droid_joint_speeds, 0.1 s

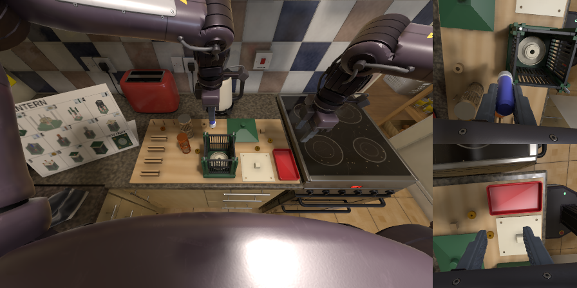R joints 135 58 -131 114 -80 20 49, 433 -301 223, -1 0 -100, -100 -1 1, 48. L joints 126 10 -116 92 -70 34 80, 482 14 262, 1 1 -100, -100 1 -1, 20. Torso joints 841. Base. Head 0 57. Camera 126 -2 628, 54 0 -84, 0 -100 0

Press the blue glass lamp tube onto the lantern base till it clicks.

[-0.03, -0.01, -0.01, -0.02, 0.02, -0.01, 0.00, 0.56, -0.17, 0.01, 0.26, 0.63, 0.13, -0.35, 0.71, 0.91, 0.008, 0.000, 0.000, 0.00, 0.00, 0.00]
